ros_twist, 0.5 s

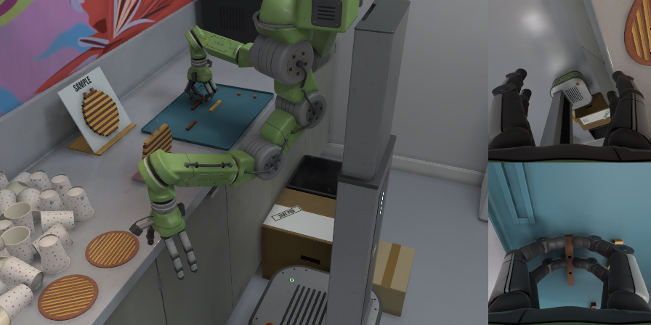R 595 -307 8, 0 0 -100, -100 0 0, 6, tips 19 -12 130, 18 11 131, -18 11 131, -18 -11 131. L 251 517 43, 0 0 -100, 87 -50 0, 126, tips 18 74 147, 18 -74 147, -18 -74 147, -18 74 147. Base. Camera -308 1288 940, 34 -75 -56, -92 -40 -3

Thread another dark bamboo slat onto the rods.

right_twist: {linear: {x: -0.009, y: 0.064, z: 0.085}, angular: {x: 0.00, y: 0.00, z: 0.00}}
right_gripper: {position: 0.000}
right_thumb: {thumb_x: 0.000, thumb_y: 0.006, thumb_z: -0.003}
right_index: {index_x: 0.000, index_y: -0.009, index_z: -0.007}
right_middle: {middle_x: 0.000, middle_y: -0.008, middle_z: -0.004}
right_ring: {ring_x: 0.000, ring_y: 0.008, ring_z: -0.006}
left_twist: {linear: {x: 0.000, y: -0.001, z: 0.000}, angular: {x: 0.00, y: 0.00, z: 0.00}}
left_gripper: {position: 0.126}
left_thumb: {thumb_x: 0.000, thumb_y: 0.000, thumb_z: 0.000}
left_index: {index_x: 0.000, index_y: 0.000, index_z: 0.000}
left_middle: {middle_x: 0.000, middle_y: 0.000, middle_z: 0.000}
left_ring: {ring_x: 0.000, ring_y: 0.000, ring_z: 0.000}
cmd_vel: {linear: {x: 0.000, y: 0.000}, angular: {z: 0.000}}
